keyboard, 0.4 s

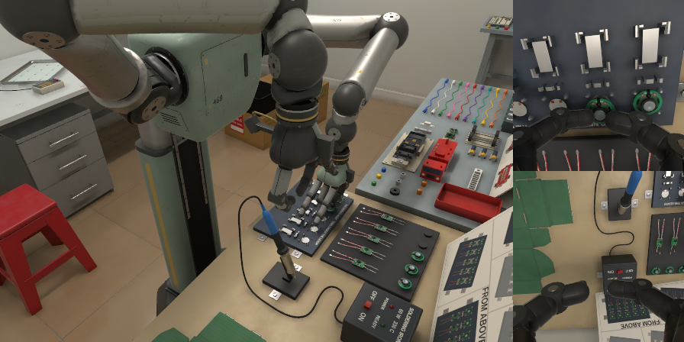R 50 400 485, 1 100 0, 57 0 82, 16, tips 0 -18 129, 23 99 133, 0 16 131, -23 99 133. L 182 689 809, -4 100 -5, 72 6 70, 9, tips 0 15 129, 23 -103 129, 0 -11 131, -23 -95 135. Base. Camera 711, -2 57 82, 100 4 0

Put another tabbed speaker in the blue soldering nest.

L> f10 x9 ring 0 -3 -2
